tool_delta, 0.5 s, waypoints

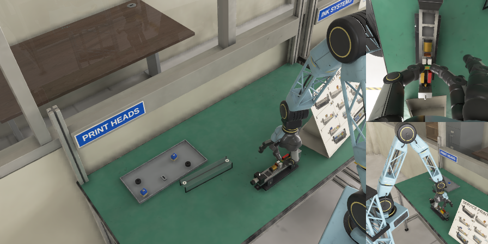R 315 1205 1028, -5 100 1, -59 -4 81, 11, tips 0 -18 176, 30 95 176, 0 17 178, -30 95 176. Base. Camera 1279, -6 68 73, 100 8 0

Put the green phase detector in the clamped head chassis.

R498500502500500500489t500513495i500501500m500480491r500500500 B500500500
